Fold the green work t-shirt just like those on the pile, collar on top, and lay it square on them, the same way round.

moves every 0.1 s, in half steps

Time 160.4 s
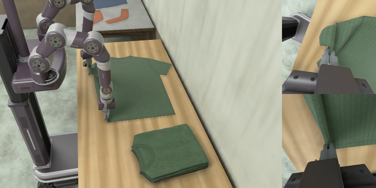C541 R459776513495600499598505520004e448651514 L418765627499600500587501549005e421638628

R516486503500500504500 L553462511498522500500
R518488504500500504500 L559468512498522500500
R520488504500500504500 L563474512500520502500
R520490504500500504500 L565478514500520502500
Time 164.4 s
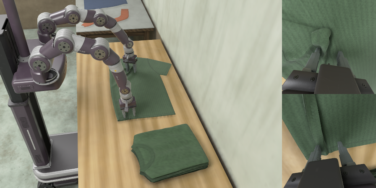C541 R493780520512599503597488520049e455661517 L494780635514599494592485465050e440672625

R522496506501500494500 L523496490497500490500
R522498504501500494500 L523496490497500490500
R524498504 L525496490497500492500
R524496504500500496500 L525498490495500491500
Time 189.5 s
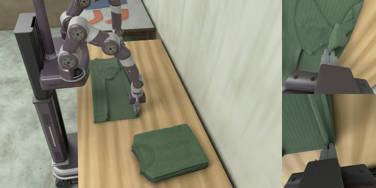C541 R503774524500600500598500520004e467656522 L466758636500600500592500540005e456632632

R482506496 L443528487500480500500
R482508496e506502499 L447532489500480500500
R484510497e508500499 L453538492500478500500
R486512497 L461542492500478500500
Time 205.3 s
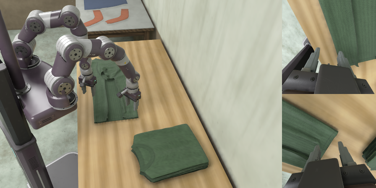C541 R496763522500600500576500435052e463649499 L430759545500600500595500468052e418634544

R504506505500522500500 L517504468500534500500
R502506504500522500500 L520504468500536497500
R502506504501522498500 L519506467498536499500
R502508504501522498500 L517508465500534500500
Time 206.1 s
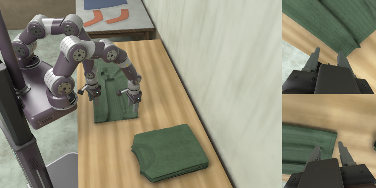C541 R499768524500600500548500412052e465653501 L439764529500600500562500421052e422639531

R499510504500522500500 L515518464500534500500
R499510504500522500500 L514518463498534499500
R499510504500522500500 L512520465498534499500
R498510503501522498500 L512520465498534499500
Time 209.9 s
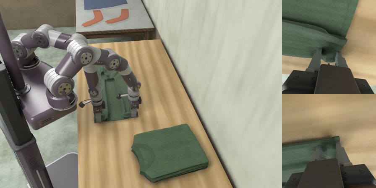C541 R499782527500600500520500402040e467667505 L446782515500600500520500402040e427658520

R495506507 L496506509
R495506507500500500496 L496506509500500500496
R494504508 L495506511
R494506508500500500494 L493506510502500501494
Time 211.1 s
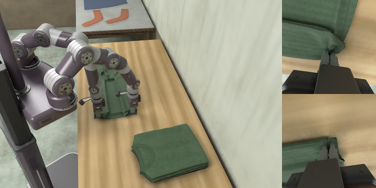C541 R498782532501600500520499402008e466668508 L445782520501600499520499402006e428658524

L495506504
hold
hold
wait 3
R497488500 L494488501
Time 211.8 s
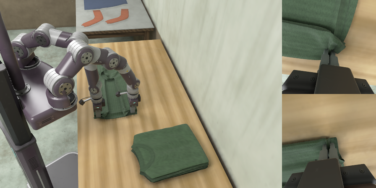C541 R498782532501600500520500402008e466668508 L445782520500600499520499402006e428658524

R496468502 L496468502
R495446507 L497446505
R492430511 L493430510
R491426516 L493426517
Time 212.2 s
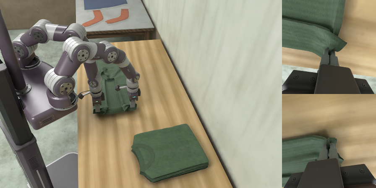C541 R497770534501600500520500402008e463659507 L444769522500600499520499402006e425647525

R493426520 L495428521
R496430524 L494432523
R493432527 L494432525
R492434529 L495432528
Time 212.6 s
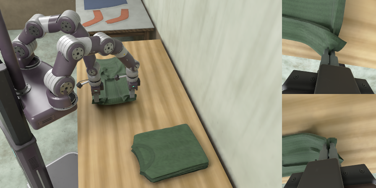C541 R496754539501600500520500402008e460648507 L444754527500600499520499402006e419634530

R491434533 L493434531
R490436535 L490438535
R489440536 L491440538
R491454533 L493454531
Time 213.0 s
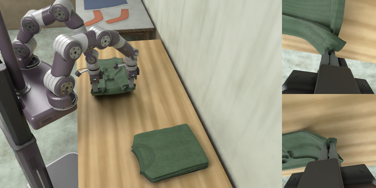C541 R494741547501600500520500402008e456640508 L442741535501600499520499402006e412622536

R494470523 L495470521
R498486510 L498484510
hold
hold
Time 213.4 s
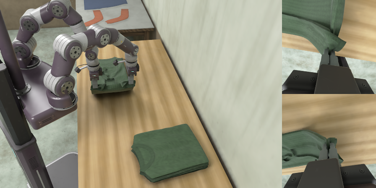C541 R494738549501600500520500402008e455639509 L441738537500600499520499402006e409619537

hold
R496498499
hold
hold
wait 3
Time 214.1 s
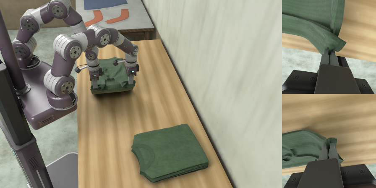C541 R494738549501600500520500402008e455639509 L441738537500600500520500402006e409619537

B502503500
B506510500
B510518500
B515526500
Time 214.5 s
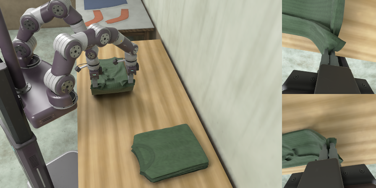C541 R493738553501600500520500402008e454639514 L441738541500600500520500402006e408619542

B520534500
B523541500
B527547500
B530551499
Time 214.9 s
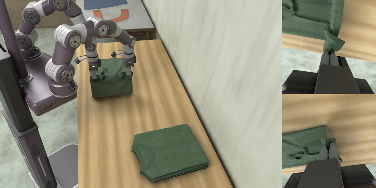C541 R489738574501600500520500402008e450639534 L436738562500600500520500402006e404619562

B531554499
B532556500
B533557500
B533557500
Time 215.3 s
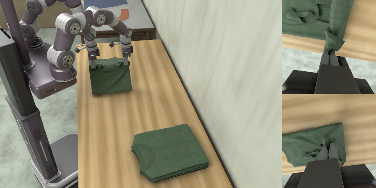C541 R483738602501600500520500402008e445639562 L431738590500600500520500402006e399619590

B532556500
B531554500
B529549500
B525543500
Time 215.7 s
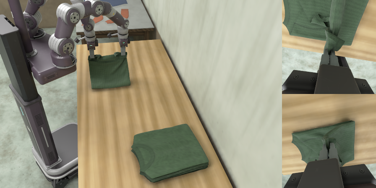C541 R478738630501600499520499402008e439639589 L425738617500600499520499402006e394619617

B521537499
R500498493502500501500 B517531499
B513523500
B508514500
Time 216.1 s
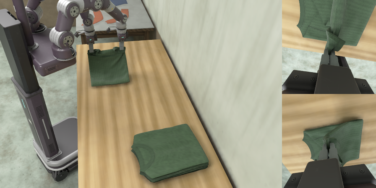C541 R475739645500600500520500402008e436639605 L422738633500600499520499402006e390619633

B504506500
hold
hold
hold
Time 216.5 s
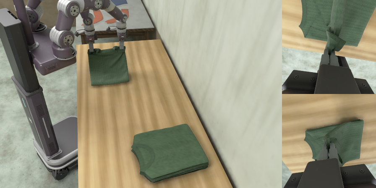C541 R475738646500600500520500402008e436639606 L422738634500600500519500402006e390619635

hold
hold
hold
hold
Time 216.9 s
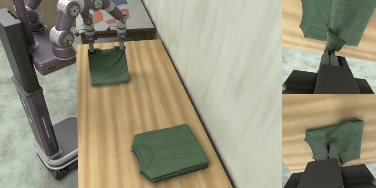C541 R475739646500600500520500402008e436639607 L422738634500600499520499402006e390619635

hold
hold
hold
hold
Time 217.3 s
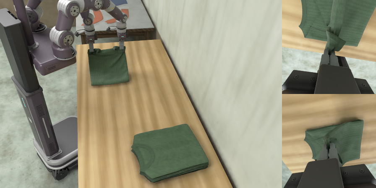C541 R475739646500600500520500402008e436639607 L422738634500600500520500402006e390619635

R497506505 L497506505
R495516511 L495516511
R493528520 L493530520
R492538526 L493540527
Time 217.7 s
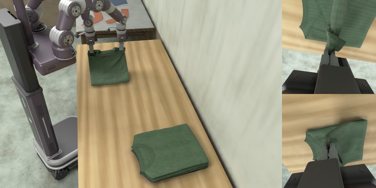C541 R474744649500600500520500402008e437643609 L422743638500600499520499402006e392622637

R492544529 L492546529
R493548527 L491548528
R492548526 L491548528
R492548526 L491548528
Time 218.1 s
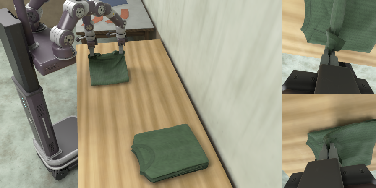C541 R473755656500600500520500402008e438652615 L420755644500600499519499402006e398630641

R492548526 L492548526
R493548527 L493550527
R493550527 L493552527
R493552527 L492552526
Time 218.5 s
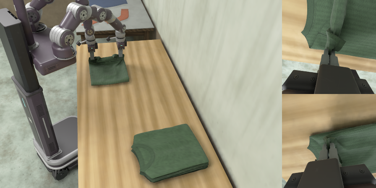C541 R472766662500600500520500402008e438663620 L419766650500600499519499402006e402640647

R493552524 L492552526
R494548523 L494548523
R496536517 L494538515
R496524509 L496526509
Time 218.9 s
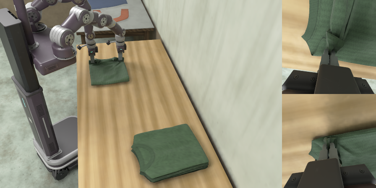C541 R471776667500600500520500402008e438675623 L418777655500600499520499402006e405650652

R495512504 L495512504
hold
hold
hold
hold
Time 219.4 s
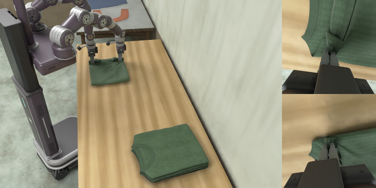C541 R471777667500600500520500402008e438676623 L418777655500600500520500402006e405652652

R500502500 L498504499
R499506502500500500516 L499506502500500500518
R495504507 L497504508
R495500511500500500516 L496500512500500500508
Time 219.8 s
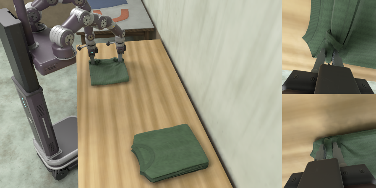C541 R470778668500600500520500402027e438678624 L418778656500600500520500402029e405653653

R496492509 L496492509
R498482503 L498484503
R500472497e503470502 L498474496e496492499
R499466487500500500492 L501466488500500500491
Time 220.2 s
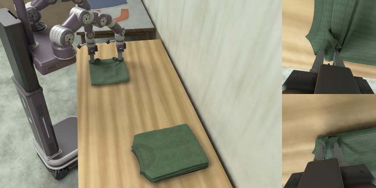C541 R470774669500600500520500402023e438675625 L418774657500600499520499402026e404650654

R502468470 L507468473
R503474451500500500494 L512476458500500500493
R503484446 L516486453
R504494449 L514494456
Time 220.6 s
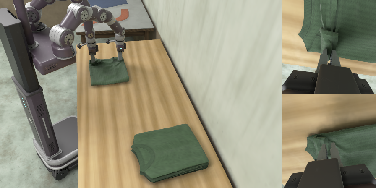C541 R471770659500600500520500402013e439665620 L421770648500600500520500402013e404645647

R500498468 L508498471
hold
L497500500500500500500
hold
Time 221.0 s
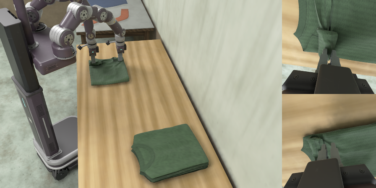C541 R471770656500600500520500402013e440663619 L421770646500600500520500402013e404645644

L498498499
hold
hold
R500498497
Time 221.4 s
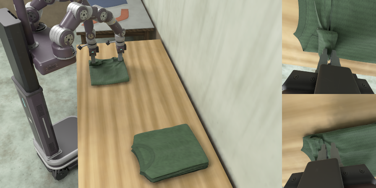C541 R471770656500600500520500402013e440663619 L421770646500600500520500402013e404645644

L500498497
hold
hold
R498498499
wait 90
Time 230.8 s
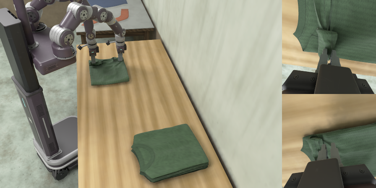C541 R471770656500600500520500402013e440663619 L422770645500600500520500402013e405645644

R497504498503500500500 L502504487503500500500
R496510495506500502500 L505510472507500500500
R496514495509500501500 L507516461509500501500
R496518495510500502500 L507520461510500502500
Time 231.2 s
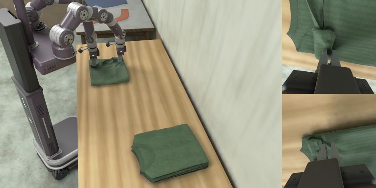C541 R471773655499600505520505402013e440664618 L423773639499600505519505402013e405648637

R497520498509500501500 L504520473509500501500
R497520500507500500500 L501520488506500499500
R497522500 L498522496503500500500
R497522500 L497522500
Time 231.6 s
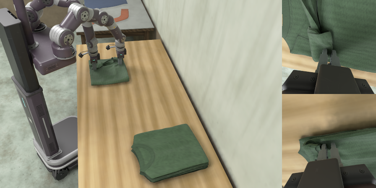C541 R471778655498600509520509402013e441667617 L424778637498600509519510402013e405654632

R498518499 L497520500
R499510502500500500510 L497514500498500499511
R497504505498500499500 L495508504496500499500
R496502509494500498511 L495506511494500498511
